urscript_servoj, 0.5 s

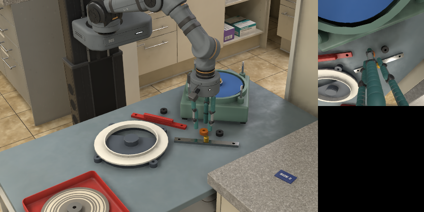R joints 23 -40 61 73 -15 55 -156, 646 71 45, 0 0 -100, 36 93 0, 41. Torso joints 805. Base. Camera 1741 -799 993, -72 45 -53, 55 84 -3
servoj([0.4034, -0.6973, 1.0561, 1.2674, -0.2598, 0.9570, -2.7311])
rq_move(172)
set_torso([0.805])
set_base([0.000, 0.000, 0.0000])

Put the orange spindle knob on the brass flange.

servoj([0.3953, -0.6849, 1.1221, 1.2431, -0.2365, 0.9140, -2.7306])
